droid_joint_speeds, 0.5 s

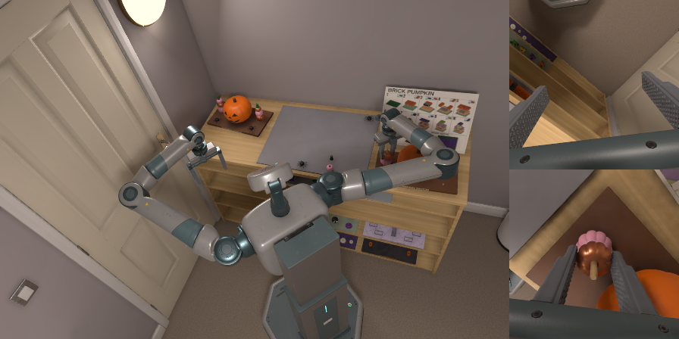R joints 83 118 -89 116 -89 84 10, 235 -682 82, 0 0 -100, -21 -98 0, 46. L joints 113 34 -87 111 -67 97 -100, 507 127 293, 0 0 -100, 0 100 0, 128. Torso joints 677. Base. Camera -650 233 1581, 62 -17 -76, -47 -86 -20

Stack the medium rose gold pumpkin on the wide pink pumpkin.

[-0.01, -0.01, -0.01, -0.01, 0.00, -0.01, 0.00, 0.55, 0.00, 0.00, 0.00, 0.00, 0.00, 0.00, 0.00, 0.00, 0.000, 0.000, 0.000, 0.000]
